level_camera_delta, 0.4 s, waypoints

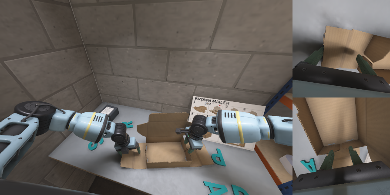R 251 580 305, -2 100 2, -6 -2 100, 47. L -97 625 293, 17 99 1, 98 -17 4, 100. Base. Camera 660, 0 58 81, 100 0 0

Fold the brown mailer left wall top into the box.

R502511498499500499501 L506466500501500471500 B500500500
